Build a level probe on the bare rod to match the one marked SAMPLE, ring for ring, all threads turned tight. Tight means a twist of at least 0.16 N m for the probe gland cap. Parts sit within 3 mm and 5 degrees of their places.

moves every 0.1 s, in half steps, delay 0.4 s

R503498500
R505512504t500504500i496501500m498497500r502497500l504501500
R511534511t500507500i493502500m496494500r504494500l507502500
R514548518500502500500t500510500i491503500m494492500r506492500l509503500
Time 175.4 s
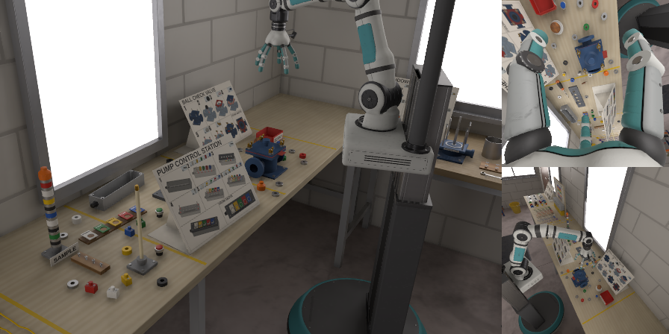C526 R533626759500600500481500402158t500410647i585472647m553573647r447573647l415472647e598542683

R514550521500506500500t500510500i490503500m494492500r506492500l510503500
R515550519500510500500t500509500i490503500m494492500r506492500l510503500
R517550518502512501500t500506500i490504500m494491500r506491500l510504500
R515548519502512501500t500505500i490504500m494491500r506491500l510504500
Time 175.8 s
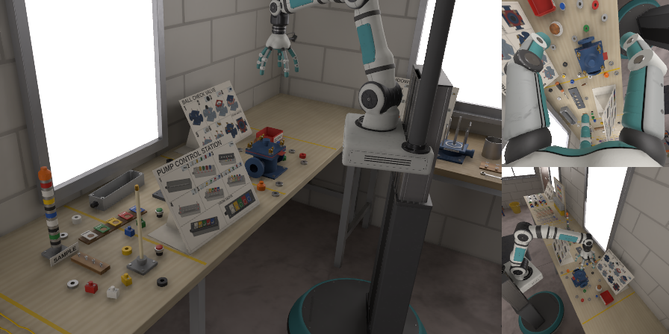C526 R534633761500600500480500402149t500417647i578474647m549567647r451567647l422474647e597543686

R515548519500512500500t500505500i490504500m494491500r506491500l510504500
R515550519500514500500t500507500i490503500m493491500r507491500l510503500
R515550519500514500500t500507500i489503500m493491500r507491500l511503500
R515548519502514501500t500508500i489503500m493491500r507491500l511503500
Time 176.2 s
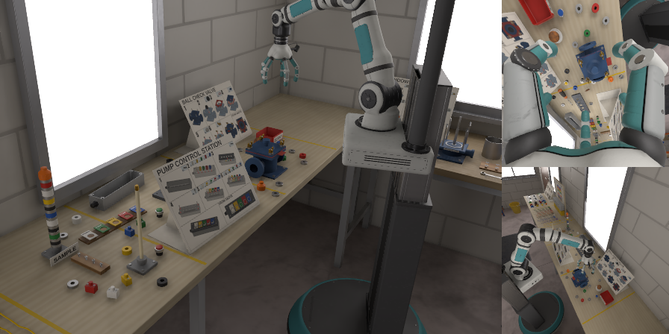C526 R537644766500600500472500404126t500427647i566479647m541556647r459556647l434479647e595545690

R515548517502512501500t500508500i489503500m493491500r507491500l511503500
R515550517500512500500t500509500i489504500m493491500r507491500l511504500
R515550519500512500500t500509500i489504500m493491500r507491500l511504500
R515550519500514500500t500509500i489504500m493490500r507490500l511504500
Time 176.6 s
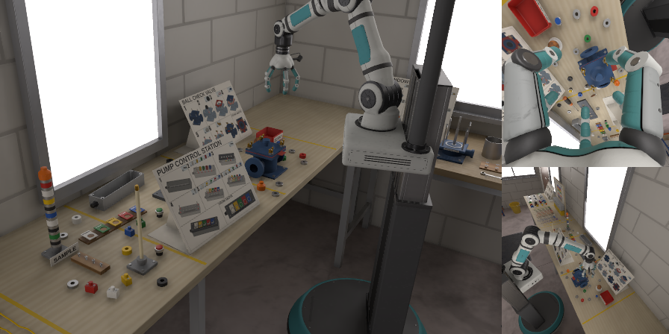C526 R540655770500600500463500407103t500435647i554482647m533546647r467546647l446482647e593548696

R514548518502514501500t500510500i489504500m493490500r507490500l511504500
R514548518502512501500t500510500i488504500m493490500r507490500l512504500
R517548518500512500500t500511500i489503500m493491500r507491500l511503500
R515548519500514500500t500511499i494502499m496495499r504495499l506502499
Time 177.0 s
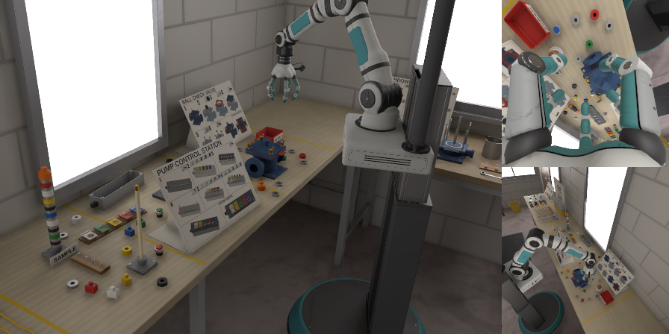C526 R543667775500600499454499411078t500446647i541487647m525535647r475535647l459487647e591552702

R514550518502512501500t500511499i496501499m497496499r503496499l504501499
R515550517500512500500t500511500
R515548517501514498500t500503499i493502498m496494498r504494498l507502498
R514548518503514500500t500513494i478507489m487482489r513482489l522507489
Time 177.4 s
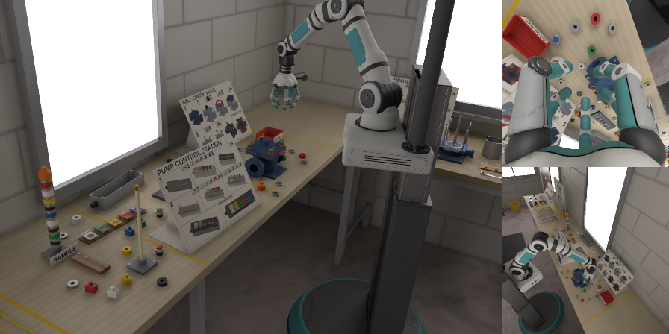C526 R545678779500600499445499416052t500460647i529490647m518525647r482525647l471490647e589557708

R514548518502512501500t500502500i500500501m501500500r499500500l500500501
R517550518500512500500t500502500i499500500m500499500r500499500l501500500
R517550518500512500500t500509497i492503496m495493496r505493496l508503496
R514548518502514501500t500499501i507498502m504506503r496506503l493498502
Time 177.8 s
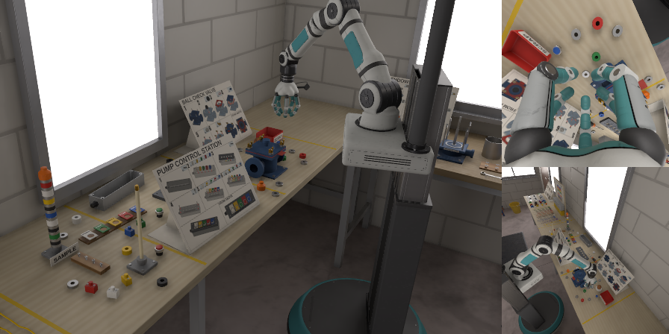C526 R548689784500600500437500422034t500470645i521493644m513518644r487518644l479493644e588563714

R514548518502514501500
R515548517500512500500i512496505l488496505
R514548518500512500500
R514548518502510501500
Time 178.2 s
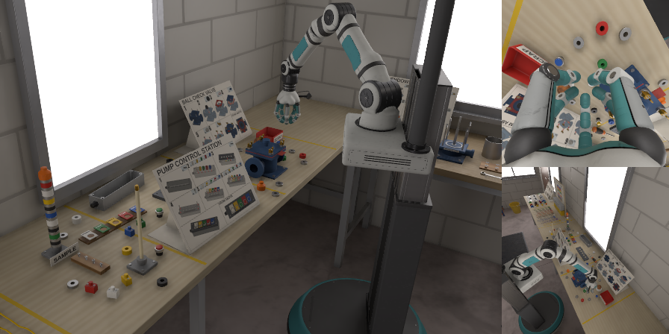C526 R551700788500600500430500429020t500478643i515495642m509513641r490513641l485495642e587570721

R515546517
R511532511501502498500
hold
hold
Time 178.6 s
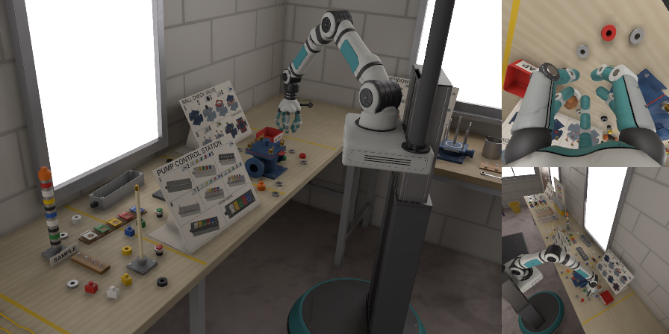C526 R554712792500600499424499435041t500471646i527491646m517523646r483523646l473491646e586578727

hold
R501498498
hold
hold
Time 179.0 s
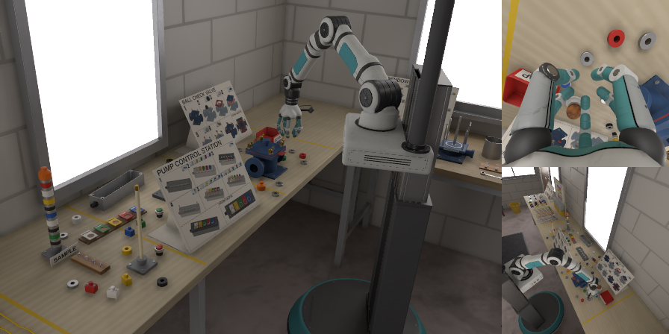C526 R555716794500600500423500436041t500471646i527491646m517523647r483523647l473491646e586581729

R502496497
hold
R502496497
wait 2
R511516496
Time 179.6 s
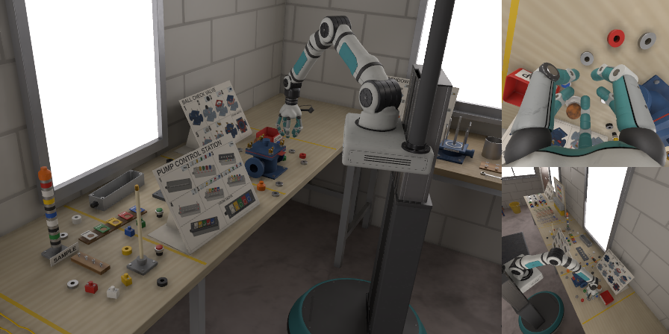C526 R555716794500600500423500436041t500471646i527491646m517523647r483523647l473491646e586581729

R521538496
R525558497
R524566498500500503500
R518566496
R508556496
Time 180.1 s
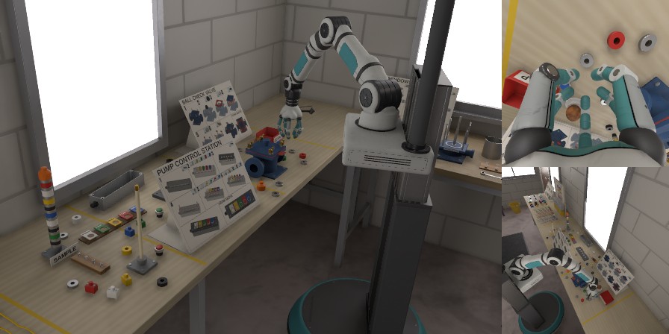C526 R557720794501600500423500436041t500471646i527491646m517523647r483523647l473491646e586583730

R502540497
R501526498
R501512498
hold
